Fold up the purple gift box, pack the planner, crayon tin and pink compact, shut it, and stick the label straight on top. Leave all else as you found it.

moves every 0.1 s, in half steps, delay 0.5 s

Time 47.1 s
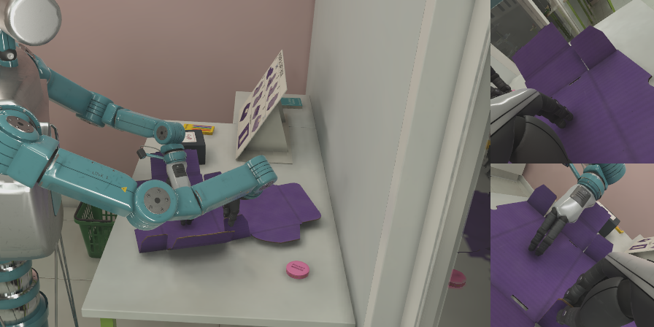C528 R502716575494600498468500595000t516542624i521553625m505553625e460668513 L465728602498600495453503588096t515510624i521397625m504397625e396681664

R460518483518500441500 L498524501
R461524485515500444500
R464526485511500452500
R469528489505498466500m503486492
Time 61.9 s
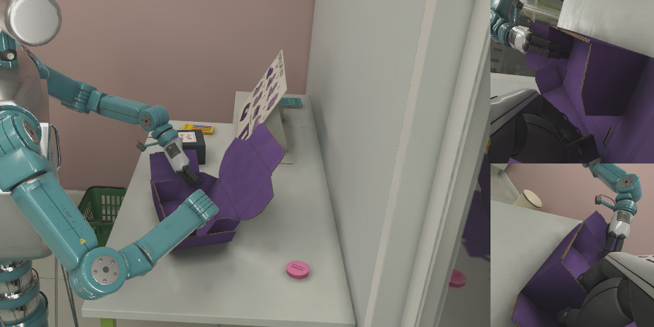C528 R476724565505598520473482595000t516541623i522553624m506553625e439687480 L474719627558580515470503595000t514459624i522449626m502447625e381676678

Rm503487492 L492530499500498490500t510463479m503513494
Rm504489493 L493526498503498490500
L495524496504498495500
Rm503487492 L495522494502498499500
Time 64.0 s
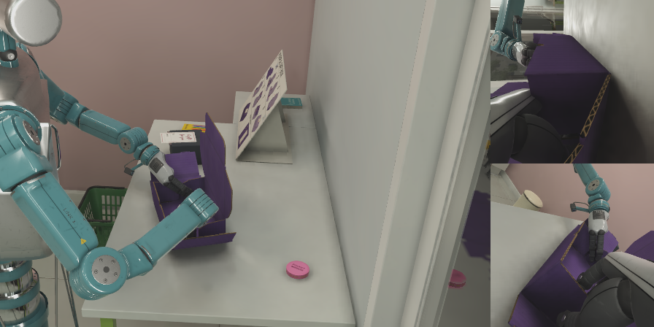C528 R476722565506598519473483595001t515538624i522555625m500555625e439687479 L469726624575565511471518594000t513458624i522448626m505445625e366684676

R536424438521512522500t500485500i499515500m502516500 Lt514463479m504513493
R552424413534520532500t500490500
R560440397541524537500m501505500
R559460393542526536500
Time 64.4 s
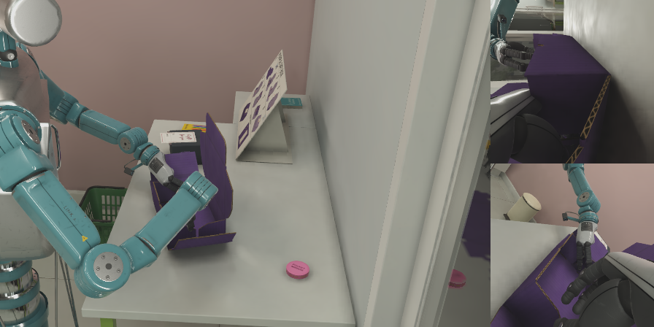C528 R476710564506598520471483594025t515527624i522567625m501567624e442684477 L469726624575566511471518594000t512458624i521448626m500445625e366684676

R552498396539524535500
R545534401534522532500
R536560412529518525500
R529574425523514520500 Li497529483m503514492
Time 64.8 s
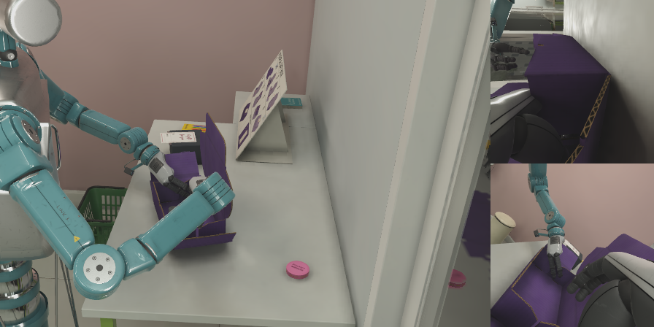C528 R484693550492592537486462591059t515510624i521584625m503584625e442678470 L469726624575566511471518594000t513458624i521448626m501445625e366684676

R516576455514508515500
R508572484506504508500
R500568507504502505500
R496564515502502503500
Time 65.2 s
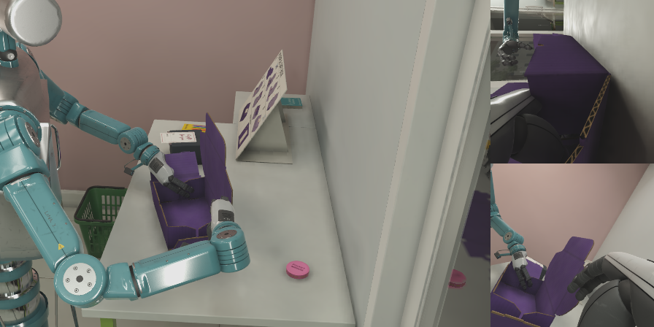C528 R493694529481575563512438578061t515508624i521585625m504585625e436679464 L469726624575565511471518594000t513458624i521448626m501445625e366684676

R495542514
R498518507
hold
hold
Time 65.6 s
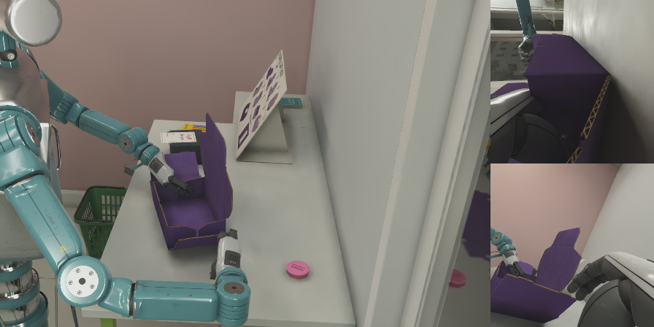C528 R496709522478566572522432569061t515508624i521585625m504585625e436684470 L469726624575566511471518594000t512458624i521449626m500445625e366684676

hold
R496506518
R489510536
R487506545
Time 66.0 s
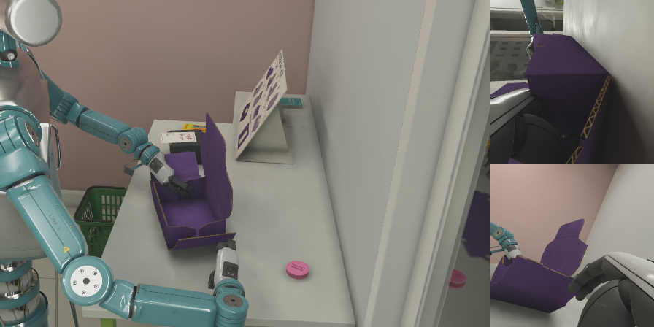C528 R495715524478565572523431569061t515508624i521585625m504585625e436685472 L469726624575566511471518594000t512458624i521449626m500445625e366684676

R488496544 Lt515463479m505515492
R491480547500494493500
R493462550498488484500e507496502
R496454551496484478500
R495458549495480476500
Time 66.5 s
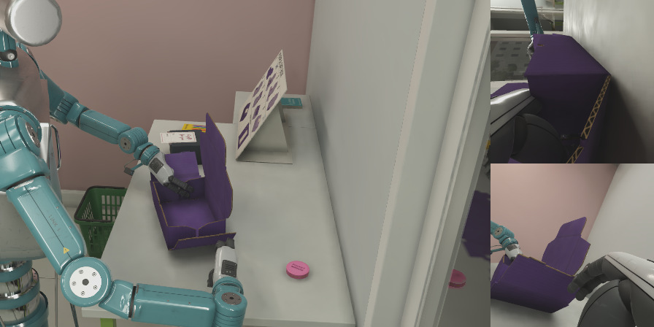C528 R494716527478565572523432569061t515508624i521585625m504585625e435687473 L469726624575566511471518594000t512458624i521449626m500445625e366684676

R494464552493480478500
R494470552492480479500
R494474552489478478500
R494476555486478478500
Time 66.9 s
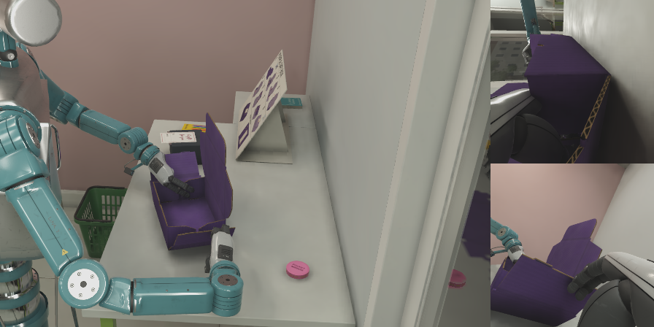C528 R492710538479568570514431571061t515508624i521585625m504585625e435687474 L469726624575566511471518594000t513458624i521449626m501445625e366684676

R492482556486484481500
R489490556487490482500
R485498554489498486500
R483506550494504489500
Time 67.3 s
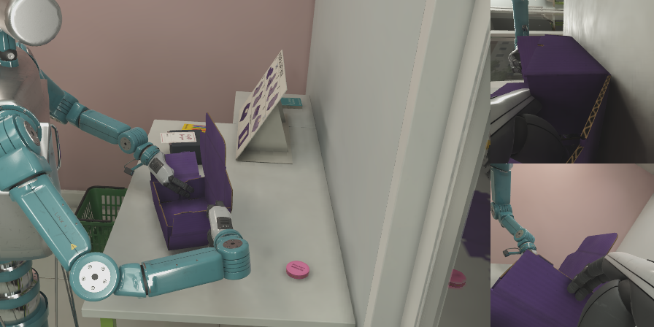C528 R491703549481575563492435576061t515508624i521585625m504585625e440685479 L469726624575566511471518594000t513458624i521449626m501445625e366684676

R486516538505508494500 Lm504516491
R491522527516506498500i501501501
R492526523516506498500
R492528523511506494500
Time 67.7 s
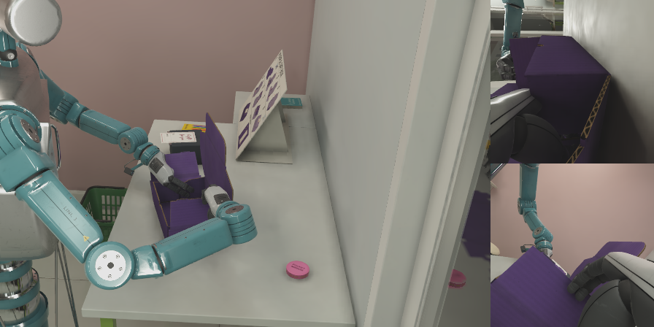C528 R489701558485583553476444580061t515508624i521584625m504585625e444684483 L469726624575566511471518594000t513458624i521449626m501445625e366684676

R491528522501506492500i500503500 Lt515464479i498530483m499515492
R493526520493506488500
R495526516484506485500
R495524514477506482500e501494484 Lm496513493
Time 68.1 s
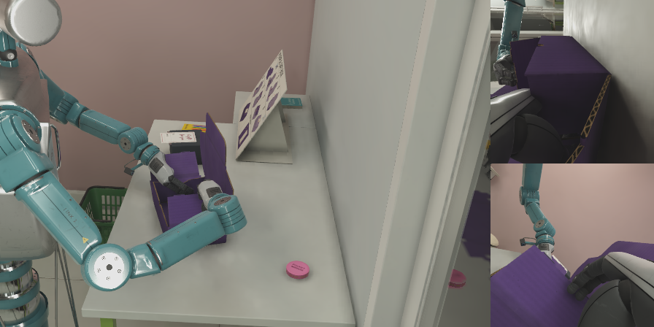C528 R486703567491582556476444579060t515508624i521583625m504585625e441687485 L469725624575565511471518594000t513458624i521448626m505445625e366684676

R494524509476506481500i500499500
R498522507476506481500
R500514503485504486500 Lt515464479m499515492
R501506502494502495500i500497500
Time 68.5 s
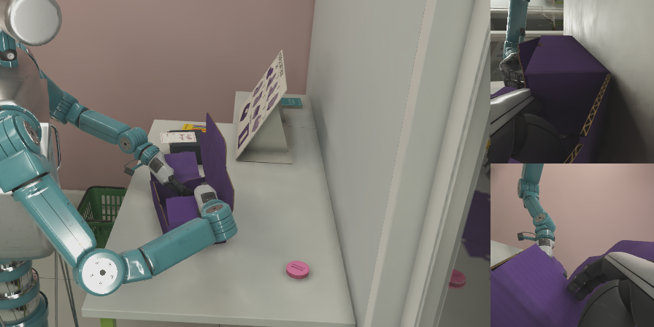C528 R485708571498581558476443579062t515508624i521586626m504585625e437691486 L469725624575565511471518594000t514458624i521448626m509446625e366684675

hold
hold
R501508502495502494500t500503500m500497500
R501514504490504487500t500505500i500495500m500495500
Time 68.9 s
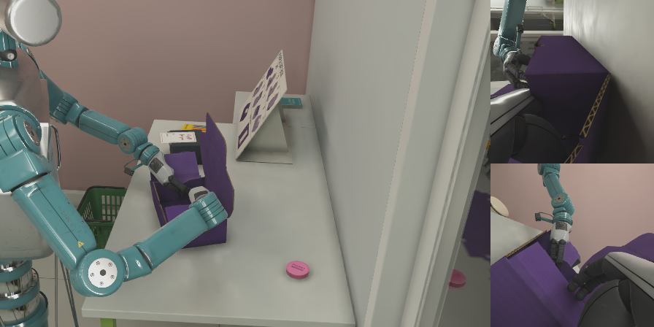C528 R484713573512589544473460588062t515508624i521587626m504585625e437690483 L469725624575565511471518594000t514458624i521448626m505445625e366684675

R502516506489504486500t500505500 Lt516464478m498515491
R502514506492504486500t500505500i500493500m500495500
R501514502492504483500t500504500i499500500m500495500
R500514500490504480500t500499500i500501500m500493500
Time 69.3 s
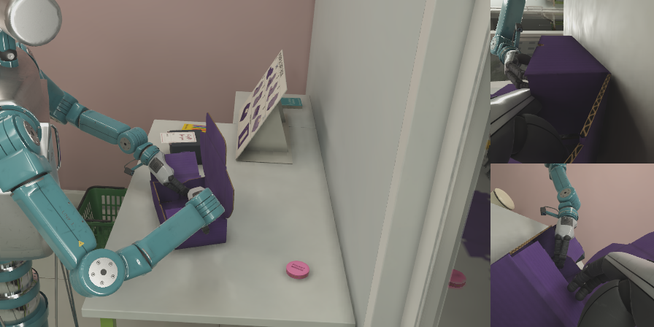C528 R484714573515590541473463589062t515508624i521587626m504585625e437690483 L469725624575565511471518594000t514458624i520448626m507445625e366684675

R499514498492504479500
R499516496494504479500t500506500i500495500m500498500
R501518494498504481500
R501516494502504483500
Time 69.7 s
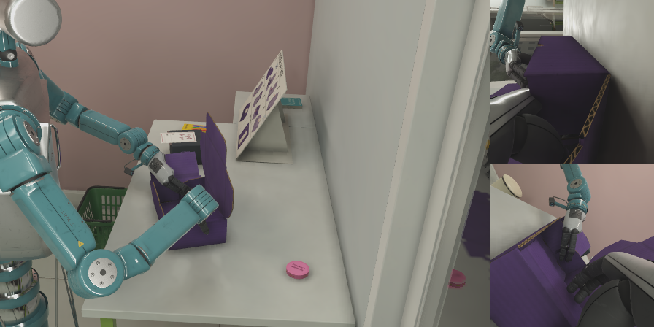C528 R484716573524590535472472592053t515513624i521583625m504580625e437690483 L469726624575565511471518594000t513458624i520448626m502445625e366684675

R501516494504502485500t500505499i500494499m500497499
R501516492505502486500t500505499i500494499
R501516492506504488500m500497499
R502512493506504488500t500503500i500495500m500497500
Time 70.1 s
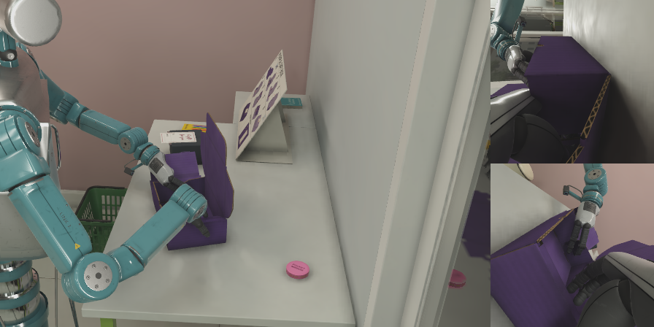C528 R485718573538587530471481594051t515514624i521583625m504576625e434691480 L469726624575566511471518594000t513459624i520449626m501446625e366684676

R502510493504502489500t500502500i500495500
R501512494500500490500t500502500i500495500m500497500
R502510496494500492500t500503500i500494500m500496500
R502510499490502493500t500504499i500494499m501496499
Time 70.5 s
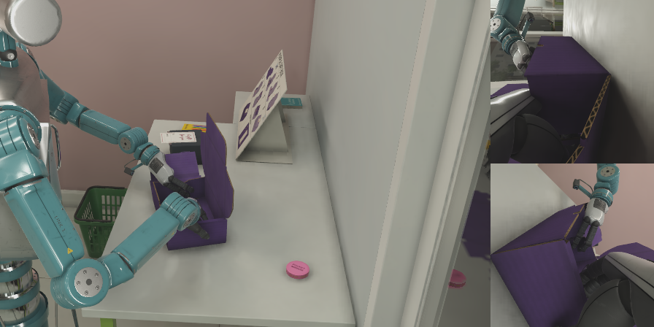C528 R485721571549582531471482594040t515522624i521579625m504574625e429693478 L469726624575566511471518594000t513459624i520449626m501446625e366684676

R502510499488502491500t500506499i500494499m501495499
R500510497490500493500t500506498i500494499m500495499
R502506499492500496500t500506499i500494500
R502500499t501506499i500494500m500496500
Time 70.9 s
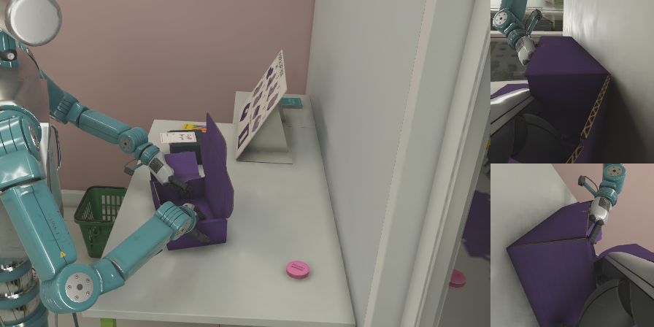C528 R485723570556577532471481594035t515525624i521576625m504572625e425694475 L469726624575566511471517594000t513459624i520449626m501446625e366684676

R502498499t501506499i500494499m500496499
R502496499t501507498i500493498m501494499
Rt500508498i500492498m500494499
Rt500508498m500494499
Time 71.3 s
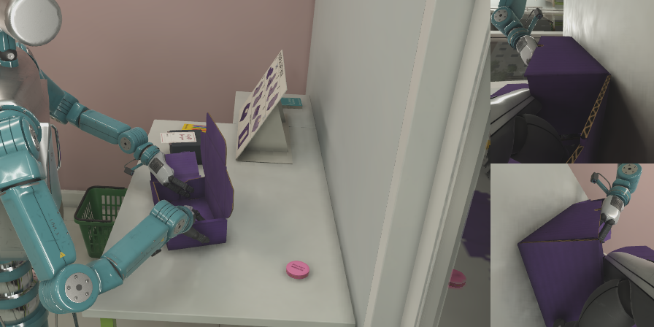C528 R485725569560575527471489595025t516530623i521571624m504568624e425695476 L469726624575566511471517594000t513459624i520449626m501446625e366684676

Rt501509498i500493499m500494499
R501500502t501510497i500493498m500494498
Rt501512496i499492498m500493498
Rt501513496i499492498m500493498
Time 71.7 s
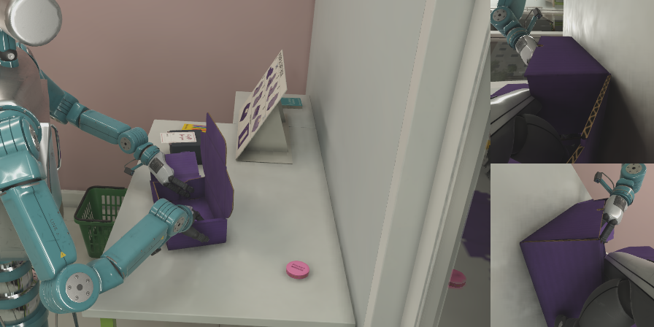C528 R485724569561575525471491595017t516534622i521567624m504566624e425695476 L469726624575566511471517594000t513459624i520449626m501446625e366684676

Rt502514495i499491498m501492498
Rt502516494m501492497 Lt517463479m504516491
Rt502517494i500490497m501491497
R500500503t502519493
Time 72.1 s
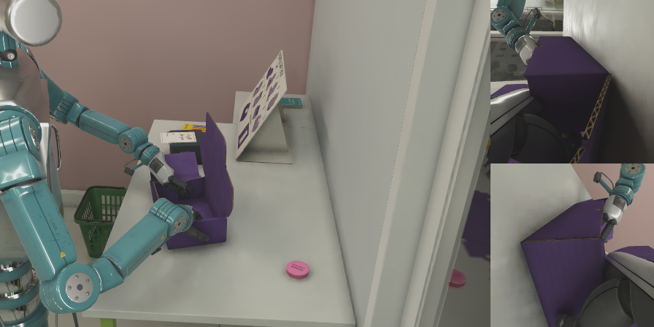C528 R485724569561575525471491595012t516536622i521563624m504563625e425694476 L469726624575565511471518594000t513459624i520449626m501446625e366684676

Rt502519493i500491497m500492497
Rt502520492i500492497m500492497
Rt503521491i500491497m500491497
Rt503523490i499490496m500490496
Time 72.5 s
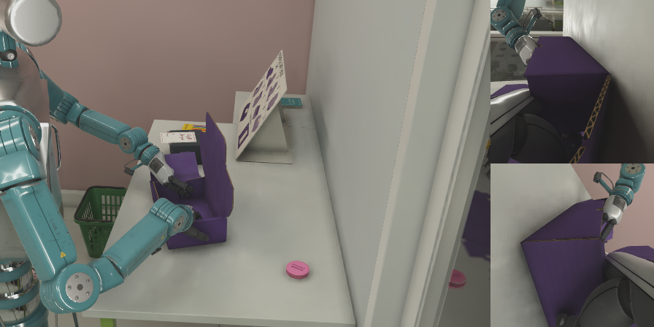C528 R485724569561575525471491595009t515537622i520561624m504561625e425694476 L469726624575565511471518594000t513459624i520449626m502446625e366684676

Rt503524489i499489496
R498504504502500496500i499489496m500489495 Lt516469483i499526485m501514492
R496512505505500486500t503523490i500490497 Lt515472487i499523488m501512493
R495516504501502482500t503520491i500492497m501491496 Lt514475489i499521490
R496516505491502482500t503518493i500494498 Lt513476490i499519491m504511494
R496518505484500485500t503517493i500495498m501492496 L500514503500500503500t507488496i500510496m501506497
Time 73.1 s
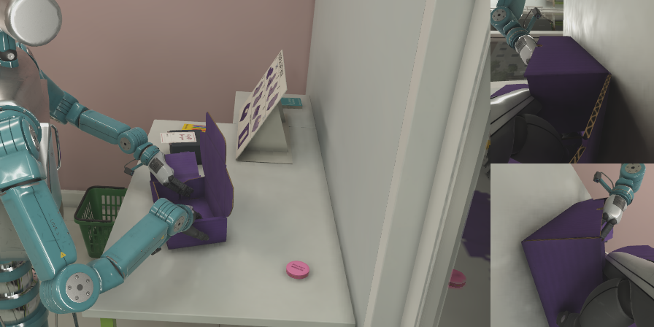C528 R486724569561575525471492595004t516539622i521557623m504558625e425694476 L469725624575565511471518594000t514459624i520448626m504446625e366684676

R495520506483500488500t502516494 L502504503498502507500t499500500i500501500m498500500
R495520504488500491500t501515494i499493497m500494497 L504498505499502508500t500501500i499499500m497499500
Rt501515495 Lt500501500i499499500m498499500
Ri500494498m501495498 L501484502500502503500i499499499
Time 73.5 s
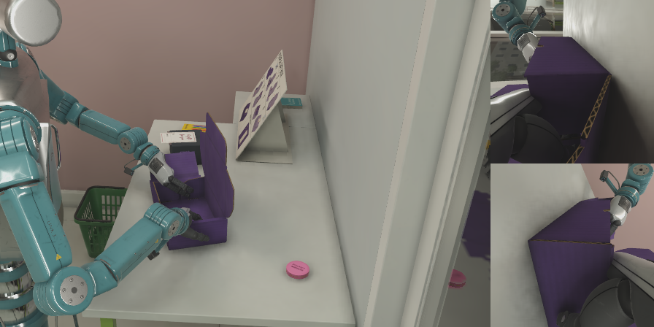C528 R486725569568569525471494596004t515538623i521557624m504558625e422696476 L469726624575565511471517594000t514459624i520448626m503446625e366684676

R497518502t502515495 L494462499496502508500t501500499i500494501m500499499
L490438500495502514500t501505499i500488500m500493500
L488426501496504518500t502511498i501482499m501488500
Ri499495498 L486428508493504520500t501516499i501481498m501484501
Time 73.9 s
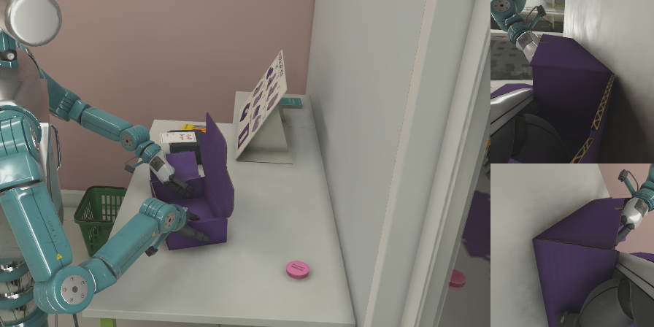C528 R485725569572567519471504596004t515537623i521557623m504557624e422697478 L469725625572569510471517594001t513462625i520448626m501444625e367682677

L484430515487500522500t501517500i501482499m501483500
L481432527476492525500t500517501i501483500m502482500
L476436541463484528500t500514501i500487501m502486500
L469442556451476532500i500492500m502493500
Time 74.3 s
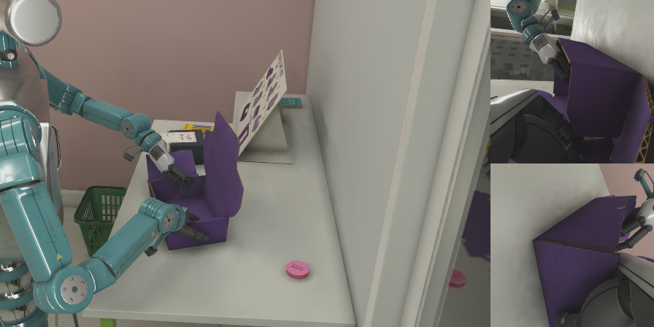C528 R485725569573566519471504596004t515537623i521557623m505557625e421697479 L467716625568573507471517594008t514465624i520443627m501441625e368679680

L466450568444470532500
L468464574440468533500
L469478579438466534500
Rt504515494 L473496581440468533500
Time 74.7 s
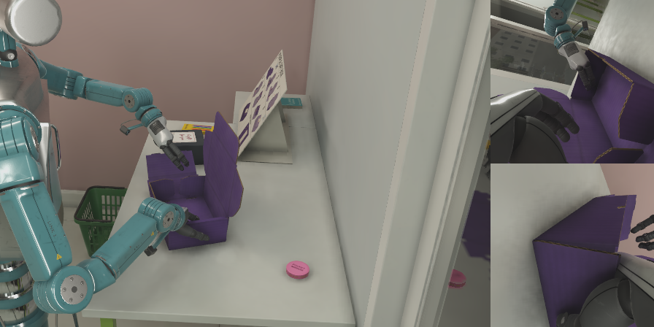C528 R485725569573566518472505596004t514537623i520557623m505557625e421698479 L462700630552585496463526589054t515487624i521418625m503418625e367667688

L477518585441468535500
L481538587441470535500
L482554589441470535500
L487564575452474529500
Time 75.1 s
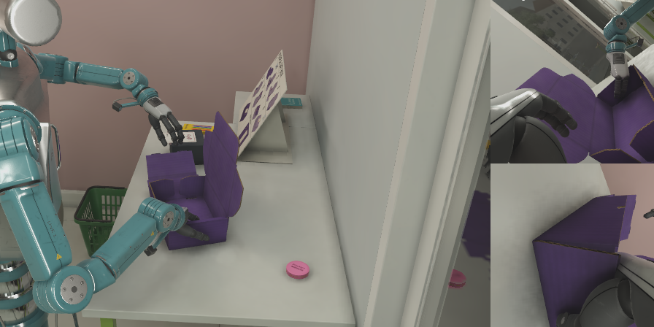C528 R485725569573566518472505596004t514537623i520557623m505557625e421698479 L455692642536589472440545566061t515491625i521415625m504415625e358660692

L492566549466482521500
L499566518478490514500
L505568496487494510500
L506554488494496505500
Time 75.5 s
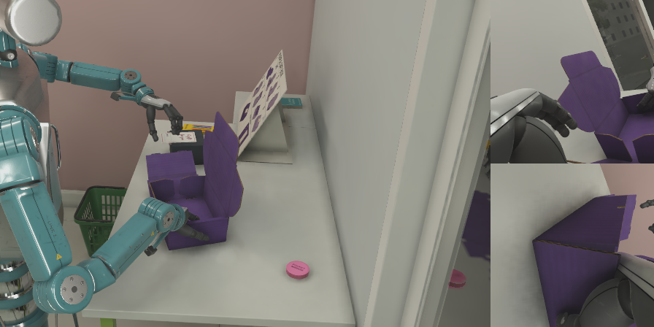C528 R485725569573566518472505596004t515537623i520557623m505557625e421698479 L449696659525578442417548529062t515492625i521415625m504415625e349659692

L504526492
hold
hold
L502510486510506493500
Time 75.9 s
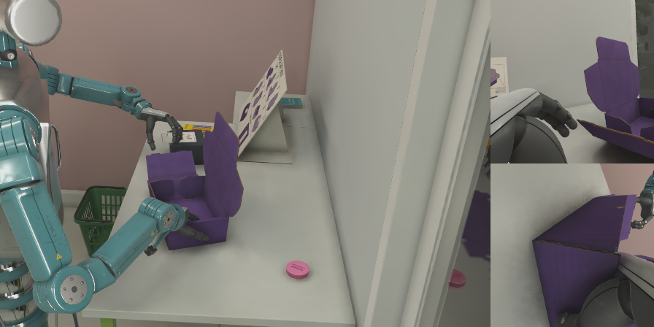C528 R485725569573566518472505596004t515537623i520557623m505557625e421698479 L448709667522566428408540508062t515492625i521415625m504415625e350667688

L501518472516514485500
L502514466520518480500
L506502465519522478500
Rt505514495 L515482464516526475500
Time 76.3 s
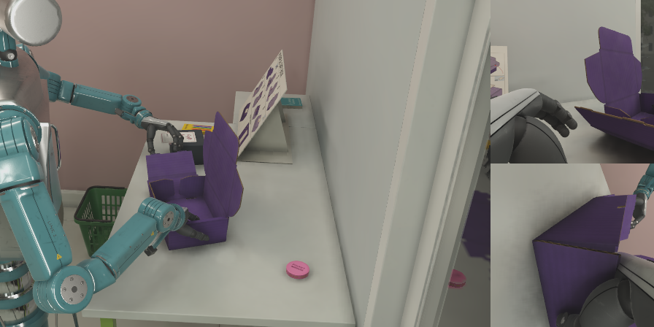C528 R485725569573566518472505596004t515537623i520557623m505557625e421698479 L448714666522564427408539506062t515492625i521415625m504415625e352672685

L523460460517530472500
L529450458515534471500
L530452457517536472500
L532462456519536473500
